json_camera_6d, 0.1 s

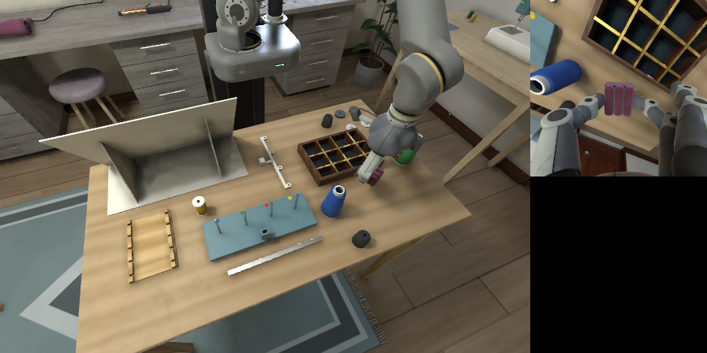R 288 -21 647, 0 58 81, 67 -61 43, 44, tips 0 -35 175, 30 95 176, 0 33 178, -30 99 175. Camera 1418, 0 -58 -81
{"arm": {"position": [0.288, -0.021, 0.647], "rotation": [-0.746, -0.540, 0.390, 0.666, -0.607, 0.434], "gripper": 0.044, "thumb": [0.000, -0.035, 0.175], "index": [0.030, 0.095, 0.176], "middle": [0.000, 0.033, 0.178], "ring": [-0.030, 0.099, 0.175]}}

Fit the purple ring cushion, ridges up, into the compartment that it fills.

{"arm": {"position": [0.281, -0.051, 0.669], "rotation": [-0.886, -0.380, 0.266, 0.464, -0.717, 0.521], "gripper": 0.029, "thumb": [0.000, -0.020, 0.171], "index": [0.030, 0.095, 0.176], "middle": [0.000, 0.010, 0.171], "ring": [-0.030, 0.096, 0.176]}}
